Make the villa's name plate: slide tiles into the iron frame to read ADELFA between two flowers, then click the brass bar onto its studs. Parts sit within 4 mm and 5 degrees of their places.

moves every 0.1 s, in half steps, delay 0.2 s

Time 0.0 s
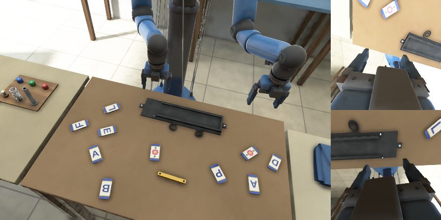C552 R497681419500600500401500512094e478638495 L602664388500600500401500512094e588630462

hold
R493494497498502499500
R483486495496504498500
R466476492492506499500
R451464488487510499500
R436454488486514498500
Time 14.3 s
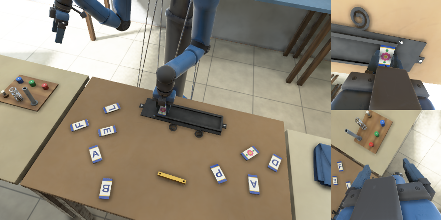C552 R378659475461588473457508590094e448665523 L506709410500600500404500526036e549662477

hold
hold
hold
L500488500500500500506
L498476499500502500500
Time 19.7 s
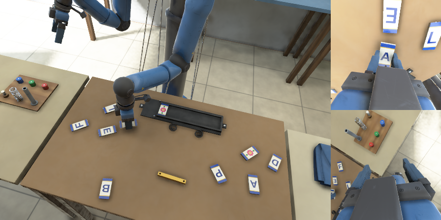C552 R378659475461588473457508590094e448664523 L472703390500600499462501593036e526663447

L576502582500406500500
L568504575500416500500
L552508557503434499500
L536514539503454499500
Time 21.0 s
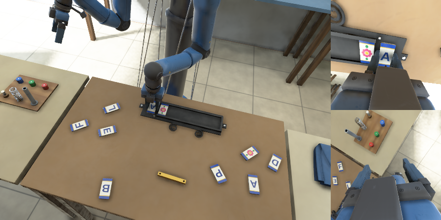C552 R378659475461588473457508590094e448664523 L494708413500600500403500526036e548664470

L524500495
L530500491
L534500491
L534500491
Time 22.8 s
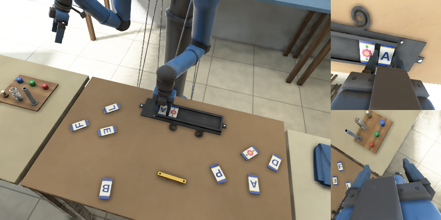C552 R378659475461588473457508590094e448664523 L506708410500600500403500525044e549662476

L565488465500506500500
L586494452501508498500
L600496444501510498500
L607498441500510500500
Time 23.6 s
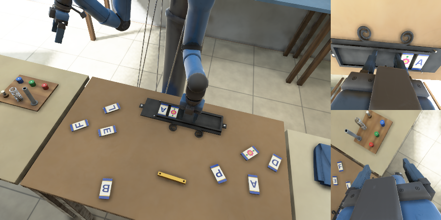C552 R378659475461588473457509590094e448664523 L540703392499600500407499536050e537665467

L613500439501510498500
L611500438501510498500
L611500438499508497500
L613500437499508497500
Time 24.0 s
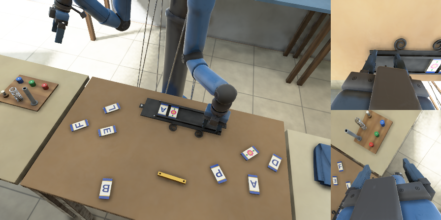C552 R378659475461588473457509590094e448664523 L565703379499600500410499543050e541664449

L613498437499510497500
L611498438499510497500
L611500438501510498500
L611500438500510500500
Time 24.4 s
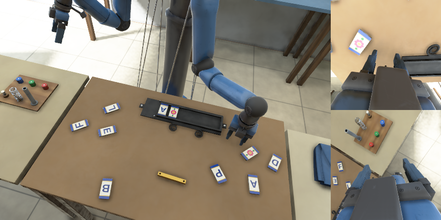C552 R378659475461588473457509590094e448664523 L589703366499600500413499549050e553659432

L605498442498510499500
L594498447499508497500
L575498456499506497500
L554498469498506499500
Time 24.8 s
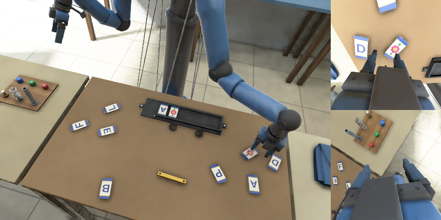C552 R378659475461588473457508590094e448664523 L610703355499600501416499555050e565651420

L534498482
L515498489
L505498493
L501500498
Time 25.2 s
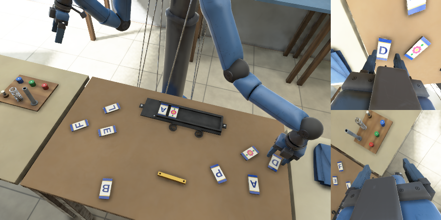C552 R378659475461588473457508590094e448664523 L623703348499600500419499558050e574642411

hold
hold
L502512496
L502524494
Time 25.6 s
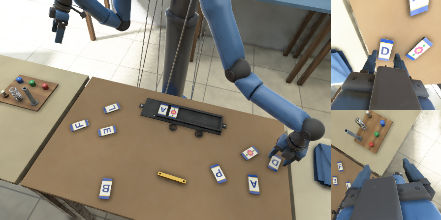C552 R378659475461588473457508590094e448664523 L624703347500600500419500558050e575641410

L502528494
L502526496
L500518500
L500508500501500498476
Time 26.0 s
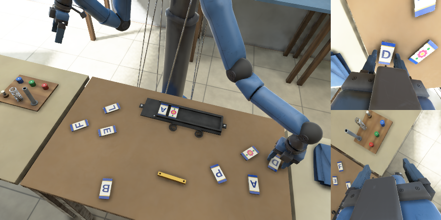C552 R378659475461588473457508590094e448664523 L624709346500600500419500558050e576640409

L500502500
hold
hold
hold
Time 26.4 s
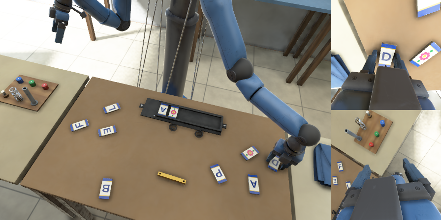C552 R378659475461588473457508590094e448664523 L624710346500600500419500558050e576639408

hold
L500498500
L499486502
L497472503
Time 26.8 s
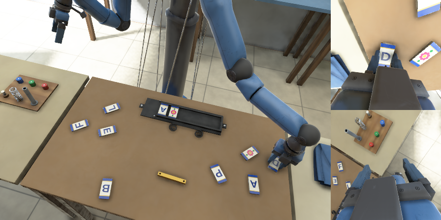C552 R378659475461588473457508590094e448664523 L624710346500600500419500558036e576640409

L481470509
L459474520500498500500
L432484537500494500500
L412492548499492502500
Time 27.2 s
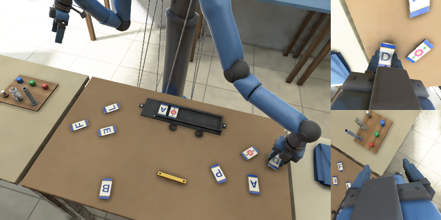C552 R379659475461588473457508590094e448664523 L621705347501600500418500558036e574642410

L397496554499492502500
L388498559502492501500
L385502560502492501500
L385502560501490503500
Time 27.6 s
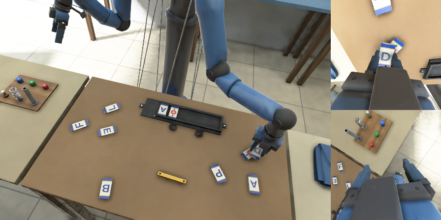C552 R378659475461588473457508590094e448664523 L601703358501600499415501553036e561654423

L387502561501490503500
L388502559502490501500
L385500560500490500500
L385500560499492502500
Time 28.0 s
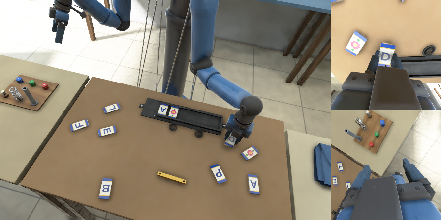C552 R378659475461588473457508590094e448664523 L573703372501600500411501546036e543664444

L385502560501492503500
L386502558501490503500
L386502558499490502500
L386502558500492500500
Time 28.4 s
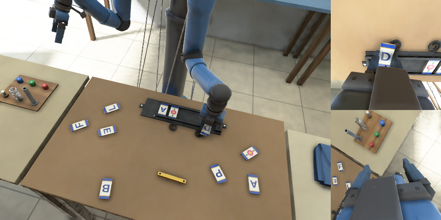C552 R378659475461588473457508590094e448664523 L548703385501600500408501540036e537665462

L386500558502492501500
L385500560501490503500
L385502560501490503500
L388502559501492503500
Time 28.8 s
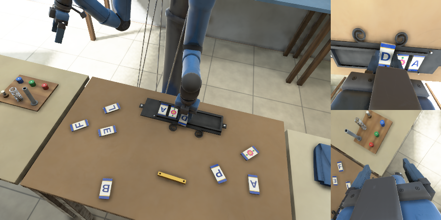C552 R378659475461588473457508590094e448664523 L527703396501600500406501535036e539664472

L392502554501492503500
L401504549501492503500
L423508539501494503500
L445514527501496503500
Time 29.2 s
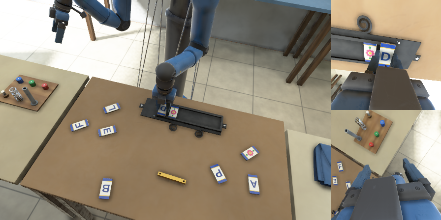C552 R378659475461588473457508590094e448664523 L503703409501600500404501529036e547663473

L470522514
L491524505
L500514500
hold
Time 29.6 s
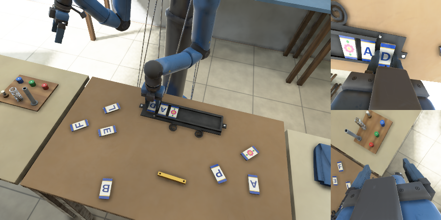C552 R378659475461588473457508590094e448664523 L493708414500600500403500526036e548664470

L500500500
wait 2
L503502497500498500500
L509504495
L518502494
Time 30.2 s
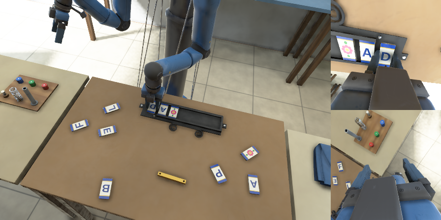C552 R378659475461588473457508590094e448664523 L494708414500600500403500526036e548664470

L524500495
L532500492
L534500491
L534500491
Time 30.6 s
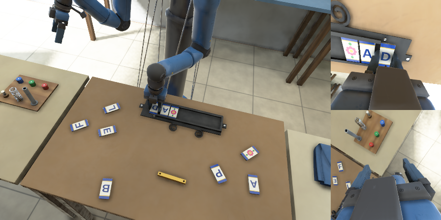C552 R378659475461588473457508590094e448664523 L498709412500600500403500525036e549663473

L530500491
L522500494
L512500497498500499510
L505500498498500499508
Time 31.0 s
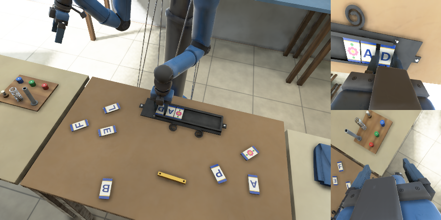C552 R378659475461588473457508590094e448664523 L504709410500600500403500525036e549663475

hold
hold
hold
hold
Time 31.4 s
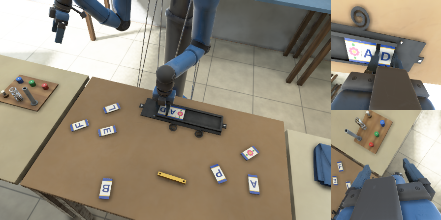C552 R378659475461588473457508590094e448664523 L506709410500600500403500525044e549663476

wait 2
L500488500500500500506
L498476499500498500500
L486476492500486500500
L469480485500470500500
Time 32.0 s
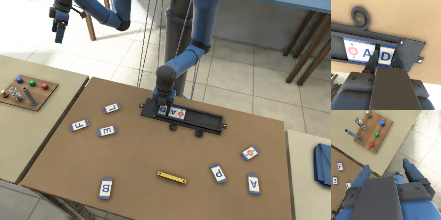C552 R378659475461588473457508590094e448664523 L506708410500600500403500525044e549663476

L452488475500450500500
L435494468500434500500
L422498463502424501500
L418498459502418501500
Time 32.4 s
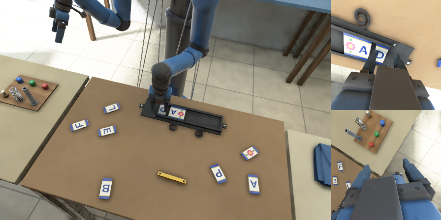C552 R378659475461588473457508590094e448664523 L500704407500600499400500503050e545664470

L418498459500414500500
L418498459497414501500
L418500459499414502500
L417500460499414502500
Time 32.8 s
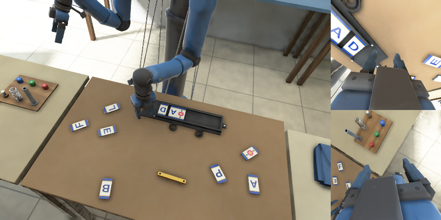C552 R378659475461588473457508590094e448664523 L480703397501600500421501439050e531664452

L417498460499414502500
L418498459499414502500
L421498460500420500500
L428500465500428500500
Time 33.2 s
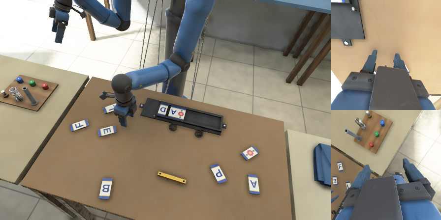C552 R378659475461588473457508590094e448664523 L464703389500600500467500406050e520662443

L444500472497440501500
L460498481497456501500
L477498488499474502500
L488498493499486502500
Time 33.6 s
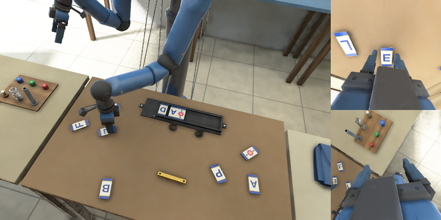C552 R378659475461588473457508590094e448664523 L448704381501600500520500402050e508656433

hold
hold
hold
L498512499500498500500
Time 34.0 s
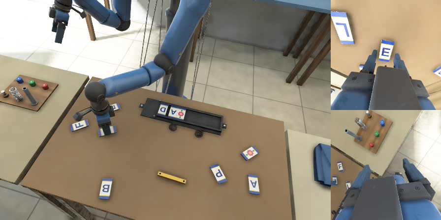C552 R378659475461588473457508590094e448664523 L445703379500600500533500406050e505654431

L494524498
L494528498500498500500
L498526499
L500518500
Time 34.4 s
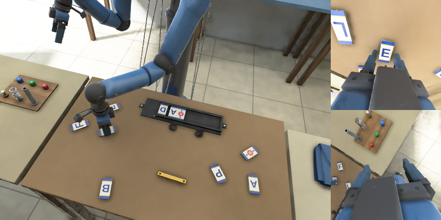C552 R378659475461588473457508590094e448664523 L444706379500600500534500406050e505654431

L500508500500500500476
hold
hold
hold
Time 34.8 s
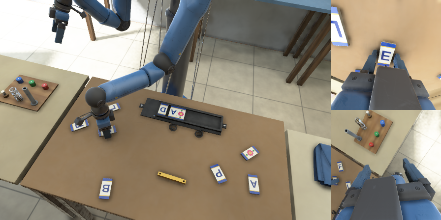C552 R378659475461588473457508590094e448664523 L444710379500600500535500406050e505654431

hold
hold
L502498501
L502484501
L502472501500502500500
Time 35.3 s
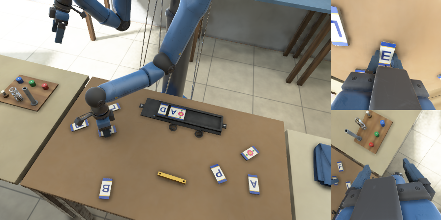C552 R378659475461588473457508590094e448664523 L444710379500600500535500406036e505654431

L512470507500514500500
L525474517500530500500
L542484529500550500500
L553492538500568500500
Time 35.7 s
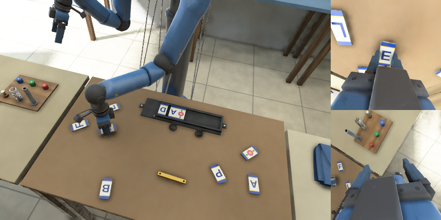C552 R378659475461588473457508590094e448664523 L445705379500600500531500405036e505655431

L564498544501580498500
L569498547501586498500
L568500549503588499500
L568500549503588499500
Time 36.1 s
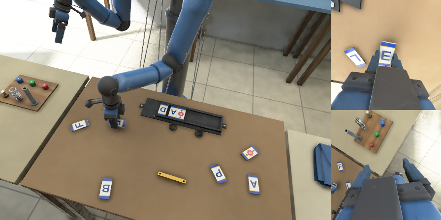C552 R378659475461588473457508590094e448664523 L456703387500600499483499401036e515660439

L569500547500590500500
L569500547500588500500
L570500549501588498500
L568500549501588498500
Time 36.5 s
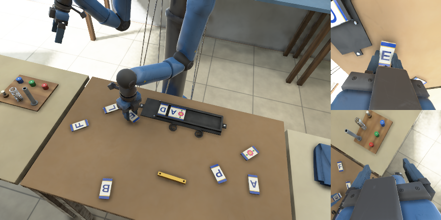C552 R378659475461588473457508590094e448664523 L471703398500600500425500434036e528664450

L564500544500584500500
L559502540500576500500
L545508532501558498500
L532514522501540498500
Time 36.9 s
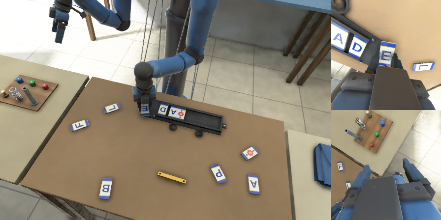C552 R378659475461588473457508590094e448664523 L488703409499600500400499500036e544664465

L515520511500522500500
L506522502
L500514500
hold
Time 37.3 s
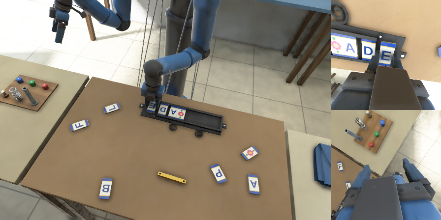C552 R378659475461588473457508590094e448664523 L493706413500600500403500525036e548664469

L500500500
hold
L502500501
L506502502
L510506502
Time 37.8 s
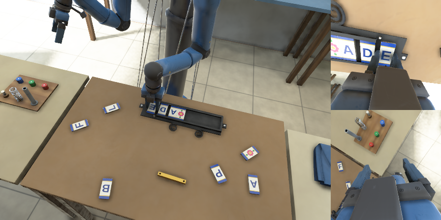C552 R378659475461588473457508590094e448664523 L493708413500600500403500526036e548664470

L518504499
L526500496
L532500492
L534500491
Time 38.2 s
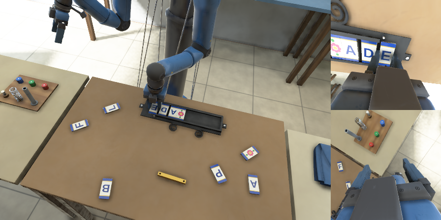C552 R378659475461588473457508590094e448664523 L496709413500600500403500526036e549663472

L534500491
L530500491
L522500494
L514500497501500498510
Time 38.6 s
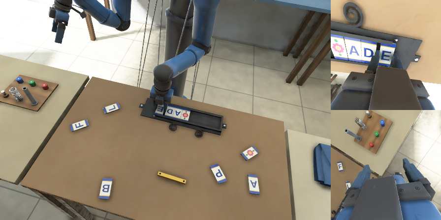C552 R378659475461588473457508590094e448664523 L504709411500600500403500526036e550663475

L507500499501500498508
hold
L500500500
hold
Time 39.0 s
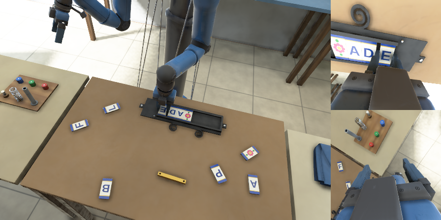C552 R378659475461588473457508590094e448664523 L506709411500600500403500526044e549662477

hold
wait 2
L500488500500500500506
L496476500
L480474500499508502500
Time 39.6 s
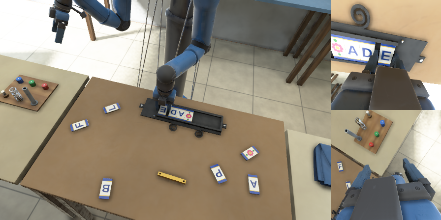C552 R378659475461588473457508590094e448664523 L506709411500600500403500526044e549662477

L459480500500516500500
L430486501500528500500
L406494501500538500500
L392498500500544500500
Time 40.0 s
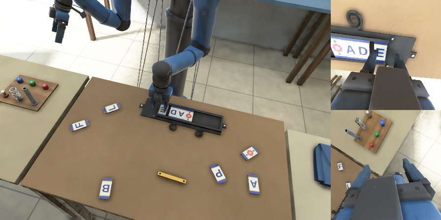C552 R378659475461588473457508590094e448664523 L500704411500600500406500534050e548663473

L383498500502546501500
L380500501502548501500
L382500502499548502500
L389498501499544502500
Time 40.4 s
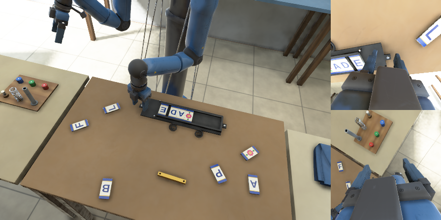C552 R378659475461588473457508590094e448664523 L472703411501600500425500566050e534665456

L398498500502540501500
L418500500502534501500
L439500500499524502500
L465500500499514502500
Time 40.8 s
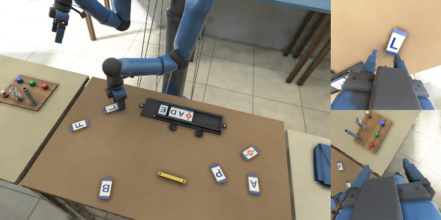C552 R378659475461588473457508590094e448664523 L452703411501600500446500584050e522663450

L482498501499508502500
hold
hold
hold
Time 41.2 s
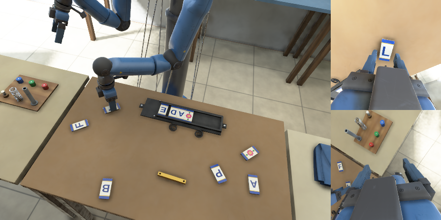C552 R378659475461588473457508590094e448664523 L445703411500600500455500589050e515661447

hold
L500514500
L500526500
L500528500
L500526500
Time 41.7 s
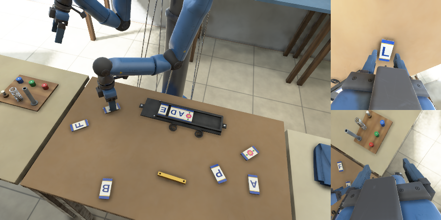C552 R378659475461588473457508590094e448664523 L445704411500600500455500589050e515661447

L500518500
L500508500502500501476
hold
L500500500500500500500
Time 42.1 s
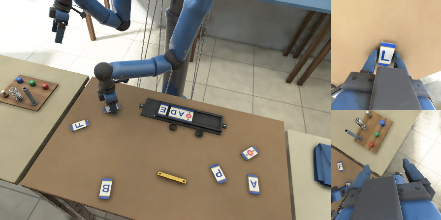C552 R378659475461588473457508590094e448664523 L445710411500600500455500589050e516662448

hold
hold
hold
L500496500
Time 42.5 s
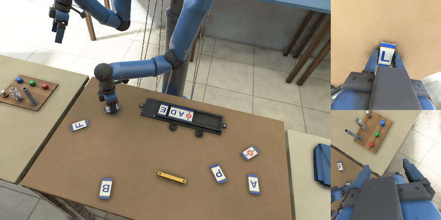C552 R378659475461588473457508590094e448664523 L445710411500600500455500589037e516662447

L500484500
L503472499500498500500
L522470500500490500500
L545474502500478500500
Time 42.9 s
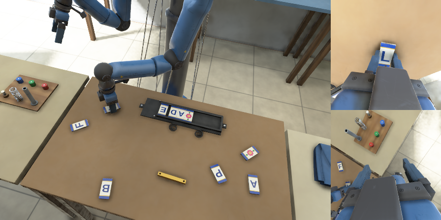C552 R378659475461588473457508590094e448664523 L445709411500600500455500589036e516662447

L575484503500464500500
L598492505501452498500
L615498505501442498500
L621500506500438500500
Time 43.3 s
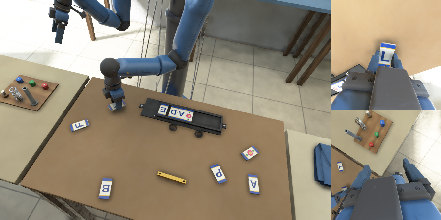C552 R378659475461588473457508590094e448664523 L454704411500600500441500581036e522663450

L617500506498442499500
L606502506499446497500
L583508505501458498500
L558514503501472498500
